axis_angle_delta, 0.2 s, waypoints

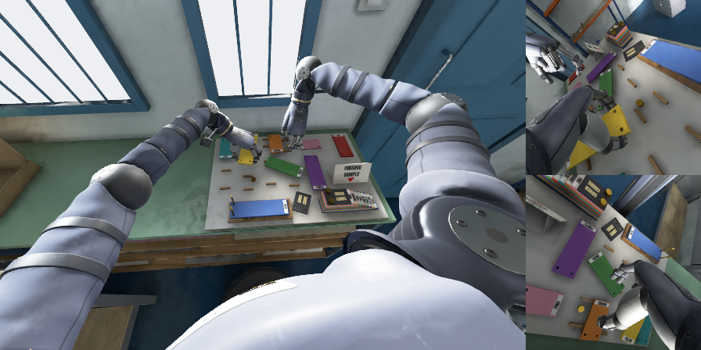R 533 -329 142, 40 -10 -91, -78 49 -39, 73, tips 15 2 125, 24 91 126, 6 91 126, -10 40 66, -21 39 60. L 549 -139 76, 0 -2 -100, 49 87 -2, 52, tips 15 -12 124, 23 -79 125, 6 -79 125, -10 -41 57, -21 -40 52. Base. Head -23 55. Camera 117 -28 597, 53 -22 -82, -39 -92 0

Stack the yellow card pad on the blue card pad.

right position: 0.0 0.0 0.0; gripper: 7.3; thumb: 0.0 0.0 0.0; index: 0.0 0.0 0.0; middle: 0.0 0.0 0.0; ring: 0.0 0.0 -0.1; little: 0.0 0.0 -0.1
left position: -3.2 2.1 1.3; rotation: -0.15 0.00 -0.99 16.4; gripper: 3.7; thumb: 0.3 -3.7 -1.0; index: -0.2 1.9 -0.4; middle: 0.0 2.0 -0.6; ring: 0.0 0.0 0.0; little: 0.0 -0.1 -0.1
base: 0.0 0.0 0.0
